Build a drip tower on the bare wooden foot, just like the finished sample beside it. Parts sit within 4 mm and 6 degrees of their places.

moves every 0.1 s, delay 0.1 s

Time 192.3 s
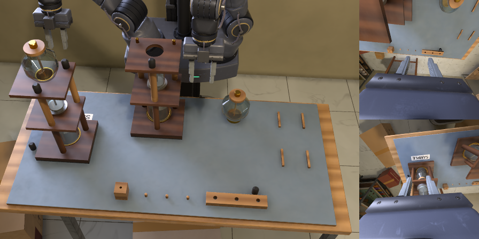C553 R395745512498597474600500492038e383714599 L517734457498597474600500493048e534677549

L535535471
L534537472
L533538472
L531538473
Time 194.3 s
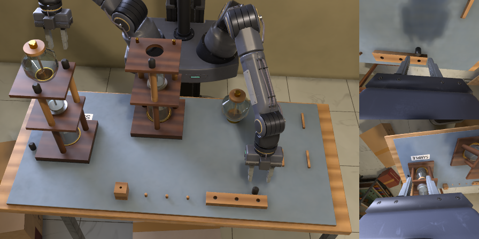C553 R395745512498597474600500492038e383714599 L561802417498597474600500493048e544707498

L498511499500501500500
L497522497
L498529495
L499526494
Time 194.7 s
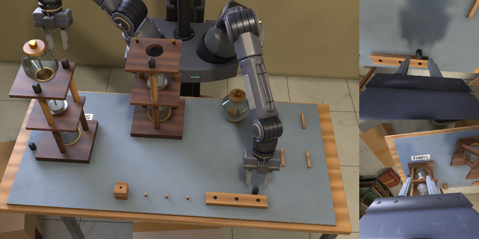C553 R395745512498597474600500492038e383714599 L560810416498597475600500492048e544711495

L500522495
L500516496499500500500e496513492
L500508499e495507496
L500503500e498503498
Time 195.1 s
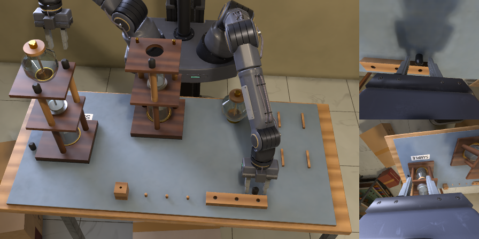C553 R395745512498597474600500492038e383714599 L559817414498597474600500492048e543716492

hold
hold
L501499501500500500460
L501499501500500500460
L501499501500500500460
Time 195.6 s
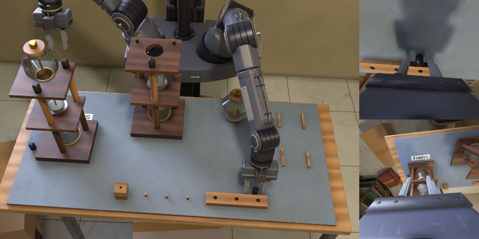C553 R395745512498597474600500492038e383714599 L559817414498597474600500492048e544716492

hold
L501499501500500500463
hold
L500498501
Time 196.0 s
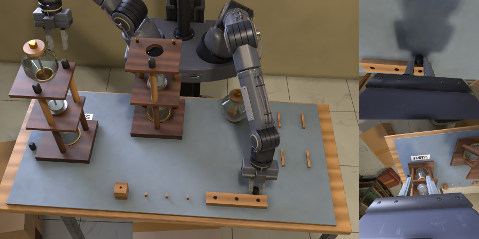C553 R395745512498597474600500492038e383714599 L560817414498597474600500492021e544716492

L500491501
L500481501
L500468503
L498458505
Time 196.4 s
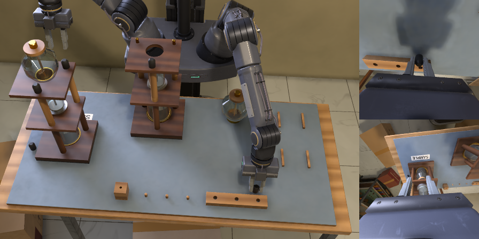C553 R395745512498597474600500492038e383714599 L559810414498597474600500492021e543712494

L495451510
L491449515
L488450520
L486452522
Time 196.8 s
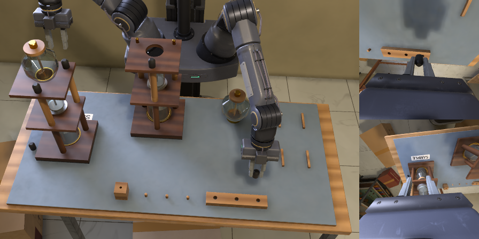C553 R395745512498597474600500492038e383714599 L556790419498596474600500492021e542700504

L483453525e490473532
L482456527e490475533
L480458528
L479458529
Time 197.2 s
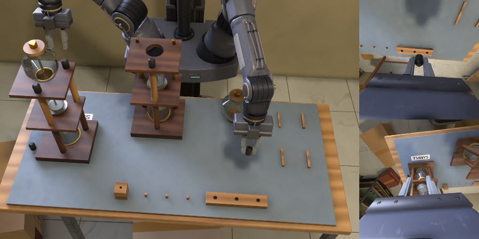C553 R395745512498597474600500492038e383714599 L548771430498596474600500492021e538688518

L478460530
L476460532
L475463532
L474464532
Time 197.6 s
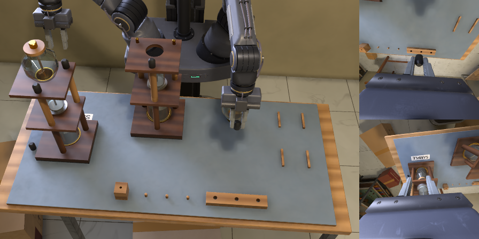C553 R395745512498597475600500492038e383714599 L539757441498596474600500492021e538682530

L473465532e498489534
L472466532
L470468533
L469469534
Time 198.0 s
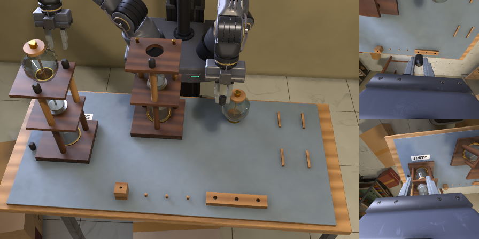C553 R395745512498597475600500492038e383714599 L525741455498596474600500492021e538676548

L469470533
L468471533
L466473534
L465475533
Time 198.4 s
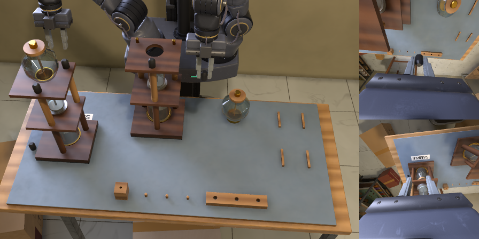C553 R395745512498597474600500492038e383714599 L511729469499596474600499492021e538675558

L463477533e490501517
L462479533e487502516
L460482534e485503515
L460486532
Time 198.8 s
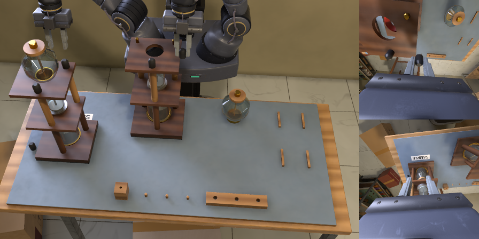C553 R395745512498597474600500492038e383714599 L495720482499596474600499493021e534675565

L458489532
L458493532
L460497530
L462501528
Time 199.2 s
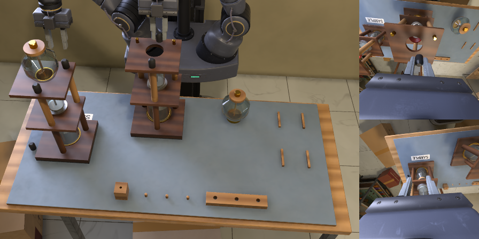C553 R395745512498597474600500492038e383714599 L477717495499596474600499492021e526677570

L468505523
L473508519
L480509514e486505507
L486509510e489504506
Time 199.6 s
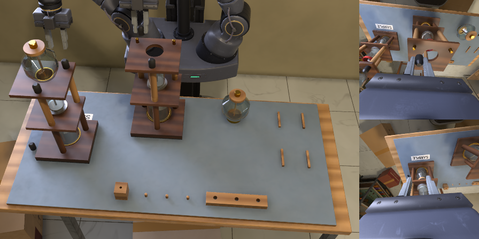C553 R395745512498597474600500492038e383714599 L466720502499596474600499492021e521679572

L494508505
L499507502
L501504501
L501502500
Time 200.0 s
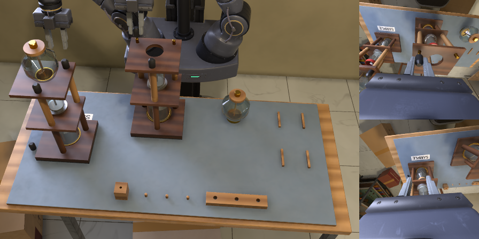C553 R395745512498597474600500492038e383714599 L463723504499597474600500492021e519680574

hold
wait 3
L502502500
L502505500
L502505500
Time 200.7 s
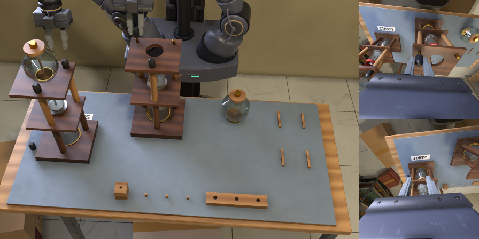C553 R395745512498597474600500492038e383714599 L463724504498596474600500492021e519680574

L501504501
L501504501
L501505501
L501506500
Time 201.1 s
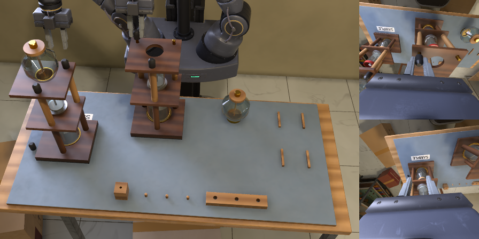C553 R395745512498597474600500492038e383714599 L463726504498596474600500492021e519680574

L501507500
L501508500
L501507501
L502505501
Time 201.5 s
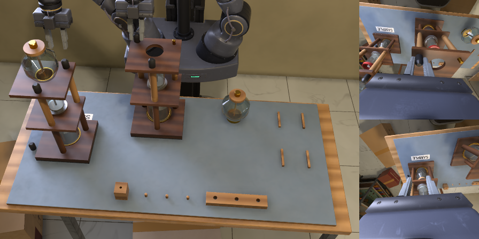C553 R395745512498597474600500492038e383714599 L463729503498596474600500492021e519680574

hold
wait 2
R501499501500500500496 L501500500500500500517
hold
hold
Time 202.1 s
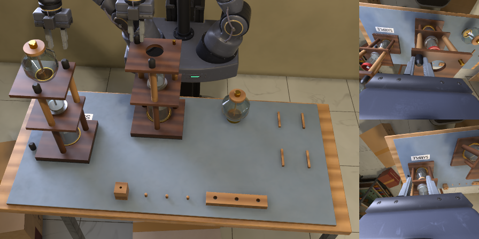C553 R395745512498597474600500492038e383714599 L463730504498596474600500492021e519680575

hold
hold
hold
R496503497499497501500 L502492503
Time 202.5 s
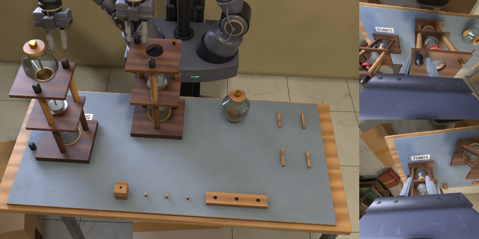C553 R395745512498597474600500492034e383714599 L463730504498596474600500492038e519680574

R486508492498492501500 L502479506
R477514486497488500500e486518493 L504467509
R470519481497484500500e482525489 L509460511
R467523478496482500500e481528487 L522465511
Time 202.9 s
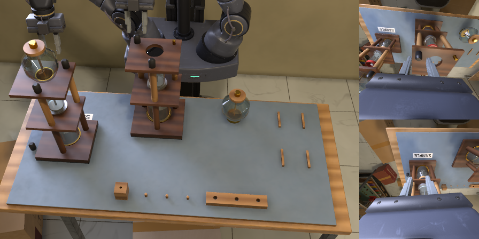C553 R386751506503596471600500508034e378720597 L464719507498596474600500492038e521679574

R468523478496481500500e482528484 L540480508
R470522478496482500500e482529481 L552494508
R471523476496482499500 L556500510e552492511
R472524475496481499500 L554503513
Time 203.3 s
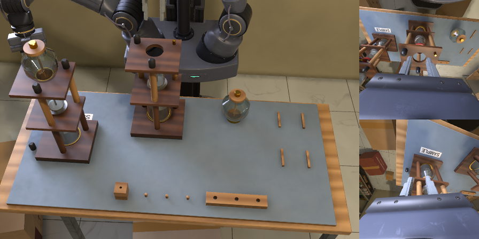C553 R373761497512594468594500534034e371732589 L483714510498596474600500492038e539675578

R472526474496481499500 L553506518501499500500e569499496
R476525474496482499500 L548510523e580502475
R479526473496483499500 L543514527501500499500e584510451
R482526472496483499500 L538516529e575519437
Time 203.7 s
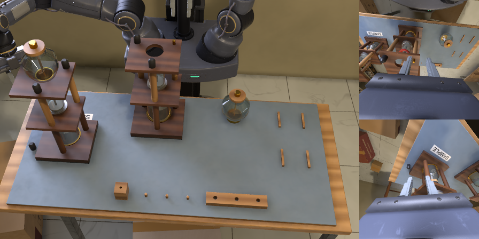C553 R364771487522592468583499556034e367741579 L500717518498597474600501493038e563675575

R484529471497482498500 L536516532e560525442
R486532471497482498500 L535515533e546525460
R490534471497482497500 L533512530e535522479
R494533472497482497500e506513458 L529509525e526518491
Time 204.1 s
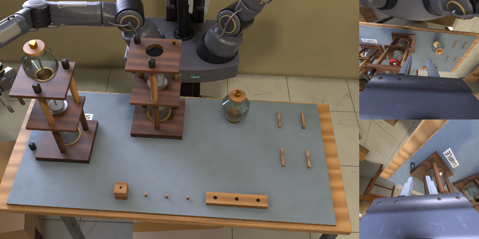C553 R357785473535589472564499577034e366753559 L515724531498597474600500492038e592687551

R497531474497483498500e508509458 L524506520500500500500e520513497
R499526479497485498500e509509463 L517503514e513508500
R502523484498487498500 L510501508
R504518489499490499500 L504501504
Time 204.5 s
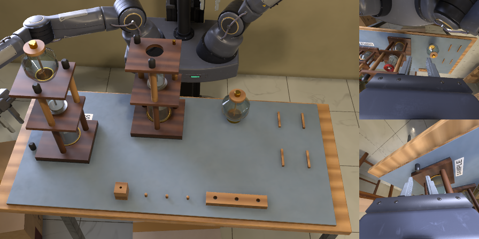C553 R356798464545587478545500589034e370757543 L523725537498596474600500492038e599691550

R506514494 L501500502
R506510497
R504505500
hold
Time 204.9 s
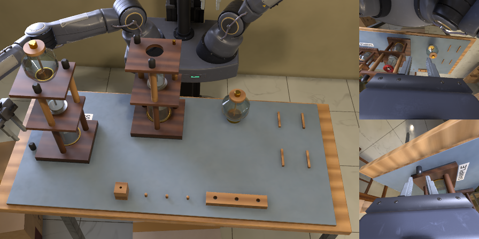C553 R358803462545587480541500591034e371760541 L522725537498597474600500492038e599691550

hold
hold
R504506499499500500500
R508515498
R511521497e499509505
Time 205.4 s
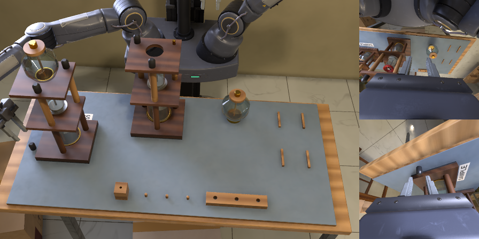C553 R359803461545587479541500591034e371760541 L522725537498597474600500492038e599691550

R513521496e499505503
R511519497e499502502
R510516497
R508512498
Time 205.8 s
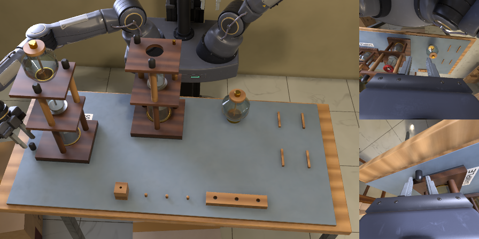C553 R363813460546587479541500591034e370763543 L522726537498597474600500492038e599691550

R506510498
R504505499
R502501500
hold
